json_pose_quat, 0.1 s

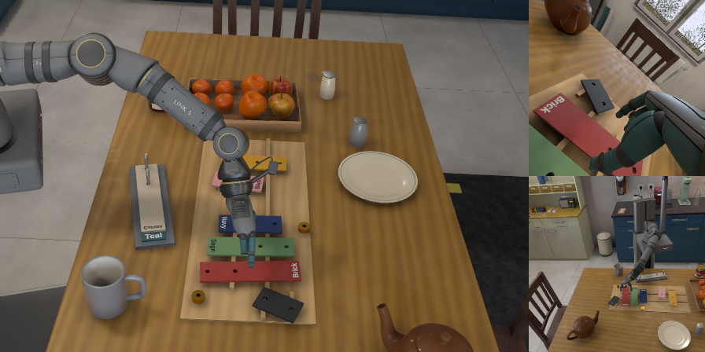R 566 -339 77, 14 -3 -99, -20 -98 0, 44, tips 12 1 105, 13 78 105, 5 37 62. Base. Camera 308 -1206 1027, 23 73 -64, 96 -26 5
{"arm": {"position": [0.566, -0.339, 0.077], "rotation": [0.008, 0.992, -0.102, 0.071], "gripper": 0.044, "thumb": [0.012, 0.001, 0.105], "index": [0.013, 0.078, 0.105], "middle": [0.005, 0.037, 0.062]}, "base": [0.000, 0.000, 0.000]}

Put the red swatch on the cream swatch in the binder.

{"arm": {"position": [0.565, -0.340, 0.071], "gripper": 0.043, "thumb": [0.012, 0.002, 0.105], "index": [0.013, 0.076, 0.105], "middle": [0.005, 0.037, 0.063]}}
